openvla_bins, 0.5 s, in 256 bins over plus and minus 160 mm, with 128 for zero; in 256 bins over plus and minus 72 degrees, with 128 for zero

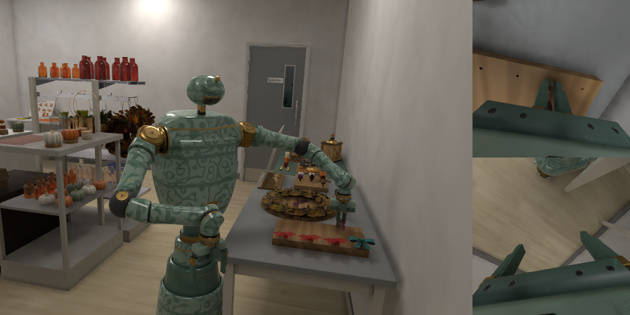R -95 403 1184, -4 98 22, 79 -10 60, 110. L 486 312 1607, -4 98 22, 98 9 -20, 12. Base. Camera 683, 4 -98 -22

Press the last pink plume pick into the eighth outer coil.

128 128 128 128 128 128 255 129 102 123 128 128 128 18 128 128 128
